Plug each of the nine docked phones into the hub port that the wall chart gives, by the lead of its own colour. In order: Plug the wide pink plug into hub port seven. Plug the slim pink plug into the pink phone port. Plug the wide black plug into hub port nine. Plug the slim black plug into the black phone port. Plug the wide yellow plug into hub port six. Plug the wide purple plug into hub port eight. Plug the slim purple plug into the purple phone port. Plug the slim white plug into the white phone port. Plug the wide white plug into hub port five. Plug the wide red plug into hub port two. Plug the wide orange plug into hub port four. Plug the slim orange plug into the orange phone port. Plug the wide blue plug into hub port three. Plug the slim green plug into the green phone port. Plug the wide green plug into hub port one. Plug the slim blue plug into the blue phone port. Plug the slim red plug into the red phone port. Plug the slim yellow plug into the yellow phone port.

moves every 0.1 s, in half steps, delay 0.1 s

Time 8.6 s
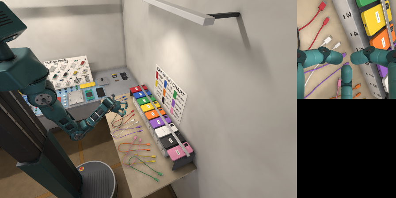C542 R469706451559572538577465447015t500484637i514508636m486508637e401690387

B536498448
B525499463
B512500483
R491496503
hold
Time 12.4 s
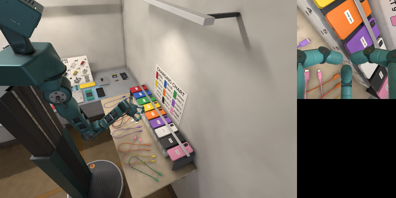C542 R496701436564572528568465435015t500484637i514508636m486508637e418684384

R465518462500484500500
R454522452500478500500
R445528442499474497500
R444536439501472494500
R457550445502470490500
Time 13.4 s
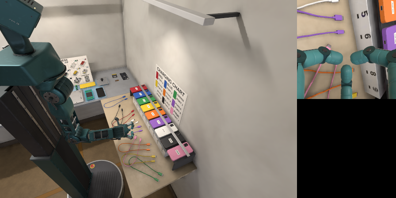C542 R479724414550567555586459471015t500484637i514508636m486508637e400685378

R512572479491476509500
R509556484491482509500
R505534489494488508500
R503516493494494508500
R502506496
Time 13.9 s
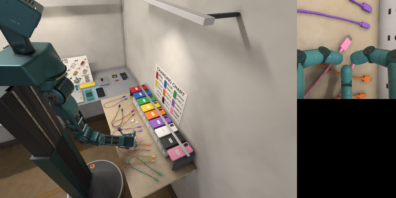C542 R482741409533573560593465491015t500484637i514508636m486508637e414685378

R500502500
hold
hold
R500500504493500501500
R502502510485500504500
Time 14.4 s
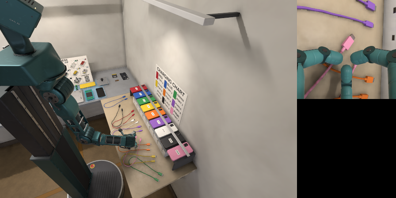C542 R482742409531575559594467492015t500484637i514508636m486508637e415684378

R503504512481502507500
R505506513480502506500
R505508513483502503500
R505512513487502500500
R505514513491502505500
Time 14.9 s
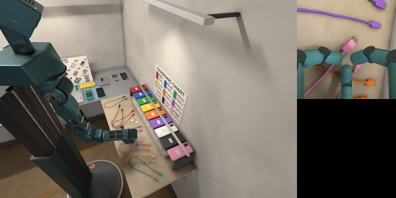C542 R483744412529585545595470496015t500484637i514508636m486508637e418684379

R506516511494500508500
R506514507496500509500
R503510503497500507500
R501508503497500505500
R499508502497500505500
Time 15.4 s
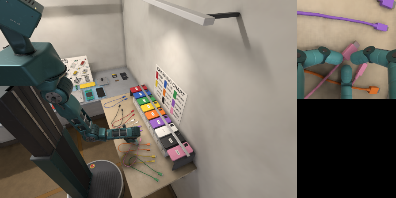C542 R484748414523588540597476497015t500484637i514508636m486508637e423683381

hold
hold
R500500500
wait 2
R500502500
R500504500
hold
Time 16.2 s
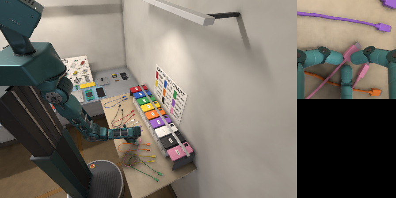C542 R484749414522589540597477497015t500484637i514508636m486508637e424683381

R500500500
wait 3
Rt500499500
hold
Rt500502500i499499500m501499500
R502500501t500505500i496498500m504498500
R502502501
Rt500504497i494497496m506496496
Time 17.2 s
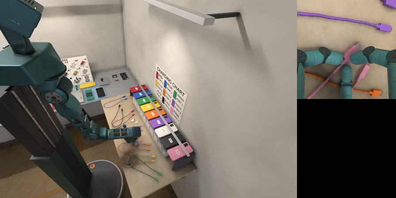C542 R484749414522589540597477497012t500486637i513507637m488507637e424683381

R500502500t500510493i487492490m513492490
Rt500512491i484491487m516491486
Rt500507495i492496495m510494492
Rt500506497i495497498m508495495
Rt500505497i496498498m507496495
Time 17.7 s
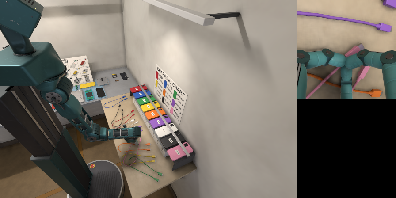C542 R484750414522589540597477497001t500490635i506503633m491505635e425683381

Rt500504498i497498499m506496496
Rt500503498i499499500m505497497
Rm504497497
Rt500506496i495497497m508495494
R500498500t500510493i491495492m513492489
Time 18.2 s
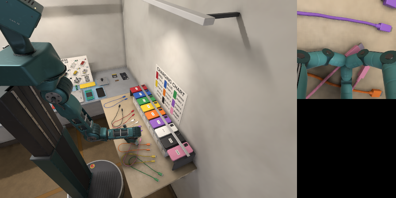C542 R484750414522589540597477497001t500490636i506503634m491505636e425683381

R500494500i490494492
R500490500t500511493m514492489
R500490500
R500490500m514492488
Rt500511492i489494491m515492488
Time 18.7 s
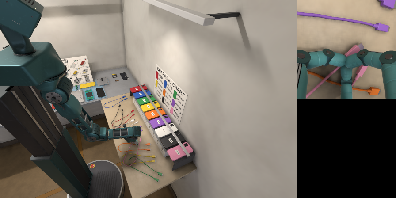C542 R484748414522589540597477497001t500490636i505503634m491505637e424683381

hold
R500498500
hold
hold
hold
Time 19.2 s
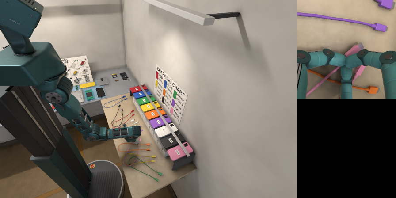C542 R484747414522589540597477497000t500490636i505503634m492505637e424683381

R500498500500504500500
R500494500500508500500
R500494500500510500500
R500496500500510500500
R502498501501512498500
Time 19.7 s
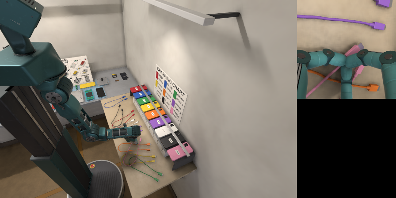C542 R484746414524589539597477493000t500490636i505503634m492505637e423683381

R503496499503516499500
R505494498502520501500
R511490496500526500500
R518486495500532500500
R528480491501534498500
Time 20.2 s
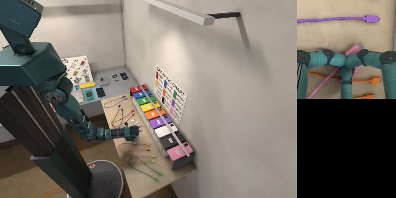C542 R486745414530589535594477476000t500490636i505503634m492505637e420684380

R551472486501536498500
R567466478500536500500
R570464477500536500500
R559466477500536500500
R548464478501536498500
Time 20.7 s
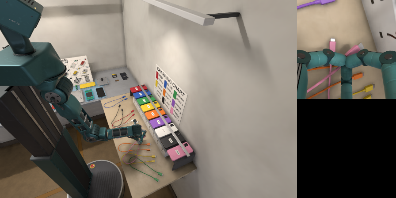C542 R500737409540589523581477446000t500491636i505503634m492505637e425683380

R539462476501536498500
R530460474500536500500
R525458474500536500500
R519456473500534500500
R513456471500534500500
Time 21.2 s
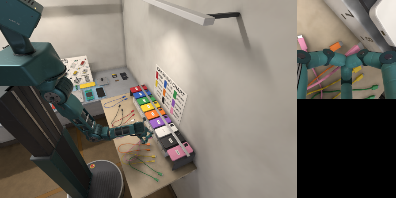C542 R510726402545589508559477422000t500491636i505503634m492505637e429682380

R509456471499536497500
R504456473499536497500
R501456474499536497500
R501458474499536497500
R501462474500536496500
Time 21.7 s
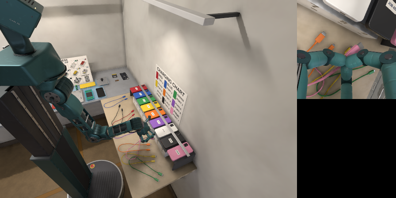C542 R512714394547588492529477407000t500491636i505503634m492505637e428682379

R500462476499536493500
R498462475495534491500
R498460475493534490500
R499458473492532488500
R499456473491532485500
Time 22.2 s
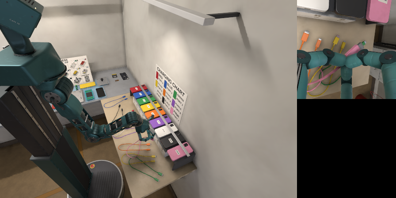C542 R512704386547585475496474404000t500491636i505503634m492505637e427682380

R499458473490530484500
R500458471486530483500
R500458471483528484500
R500456471483528485500
R501448470482526483500
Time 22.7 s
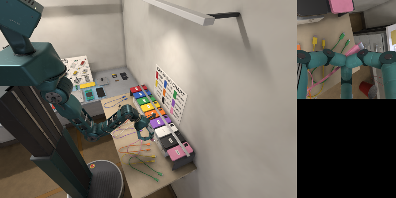C542 R512690377548572450463465414000t500491636i505503634m492505637e426683382

R499442464480522482500
R498436455475518482500
R497428448472514480500
R498430453472514480500
R497432459473516483500t500513490i487493488m517490485
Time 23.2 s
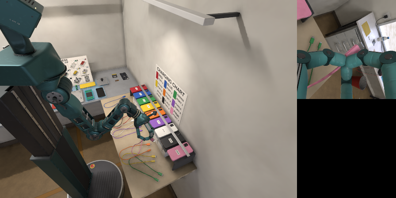C542 R511675366548553430443458429000t500491636i505503634m492505637e427682383

R496430470474520486500t500512491i488493490m516491486
R493422481475524487500t500511492i489494491m515491487
R485414500480528491500t500513490i487493488m517490485
R479408512481530493500t500514489i485492487m518489483
R475408521481526493500t500516488i484491485m520488481
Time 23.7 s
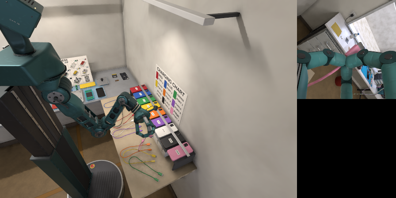C542 R509653359537530412426453452000t500491636i505503634m492505637e435679388

R470408526479518493500
R469410525478510494500
R469410525478504494500t500516487i483490484
R468412532478502494500
R469412539478502494500
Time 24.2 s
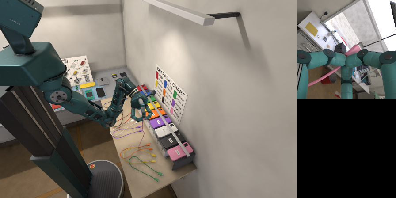C542 R501628365526511404418451472000t500491637i505503635m492505637e445672401

R467416542478502494500
R468420547481500493500
R468426551486500496500
R466434555492500498500
R469450558
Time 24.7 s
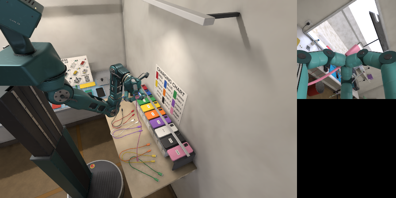C542 R492605377526493404415450481000t500491637i505503635m492505637e448664416

R472468562498496499500t500515488i485491486m519489482
R473496563498486499500t500513490i486492488m517490485
R474520561500476500500t500512491i488493490m516491487
R474536561500472500500
R477544560500470500500
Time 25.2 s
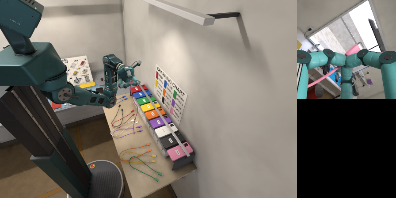C542 R485600394536491407418450473000t500491637i505503635m492505637e440660429

R479546554502468501500
R484546550502466501500t500513490i487492488m517490485
R488540545504468502500t500512491i488493489m516491486
R491534540504472502500
R492526532503480503500
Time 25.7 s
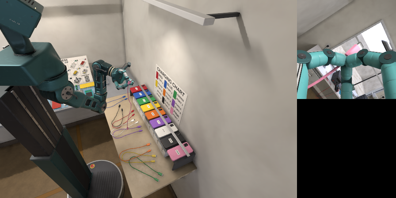C542 R480612411564493423431451447000t500491637i505503635m492505637e422670423

R493522525501488503500
R495514520502494501500
R498508514
R499504511
R498504508
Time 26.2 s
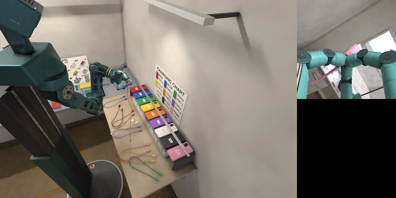C542 R479617416570495429436450441000t500491637i505503635m492505637e419672422

hold
hold
hold
hold
hold
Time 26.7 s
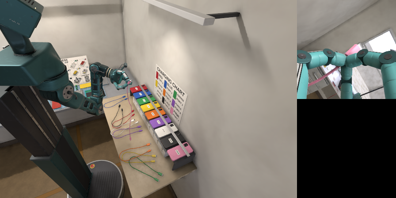C542 R479617417570495429436451441000t500491637i505503635m492505637e419672422

hold
hold
hold
hold
hold
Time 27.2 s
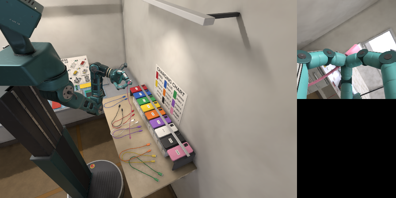C542 R479617417570495429436451441000t500491637i505503635m492505637e419672422

hold
hold
hold
hold
hold
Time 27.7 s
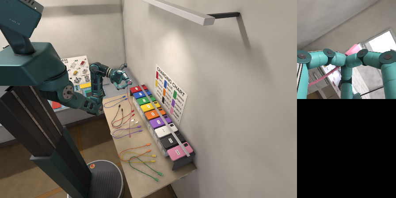C542 R479617417570495429436451441000t500491637i505503635m492505637e419672422

hold
hold
hold
hold
hold
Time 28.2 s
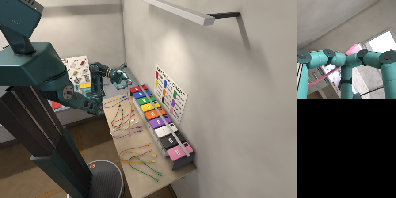C542 R479617417570495429436451441000t500491637i505503635m492505637e419672422

hold
hold
hold
hold
hold
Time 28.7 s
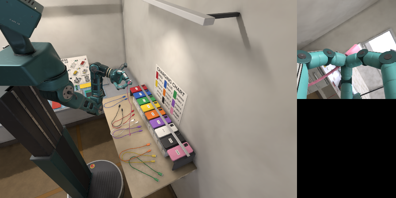C542 R479617417570495429436450441000t500491637i505503635m492505637e419672422

hold
hold
hold
hold
hold
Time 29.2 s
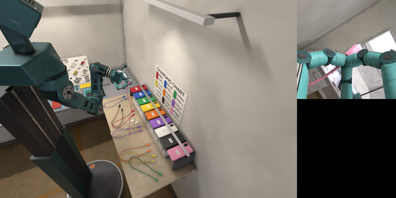C542 R479617417570495429436450441000t500491637i505503635m492505637e419672422

hold
hold
hold
hold
hold
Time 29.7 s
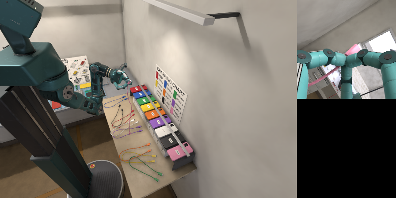C542 R479617417570495429436450441000t500491637i505503635m492505637e419672422

hold
hold
hold
hold
hold
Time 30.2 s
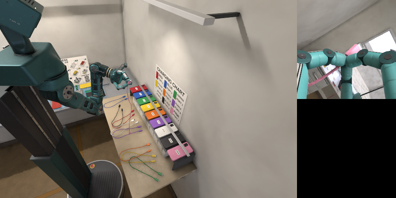C542 R479617417570495429436450441000t500491637i505503635m492505637e419672422

hold
hold
hold
hold
R490510508498498499500
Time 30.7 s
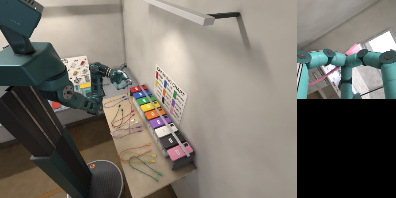C542 R479617417570495429436450441000t500491637i505503635m492505637e419672422

R478524519
R464540530498494499500
R452552537502490501500
R444558540506482507500
R442562544508476510500t500513490i487492488m517490485
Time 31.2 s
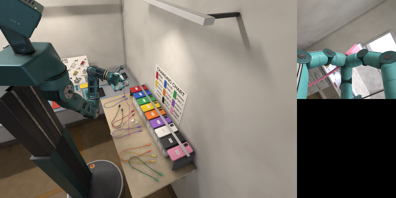C542 R470627425574495433440450437000t500491637i505503635m492505637e410677415

R443562542508470510500t500514489i485491487m518489483
R444560540507466510500t500516487i484491484m520488481
R441562541504468511500i483490484m521488480
R440568545504470511500i483490483
R441570548506472516500
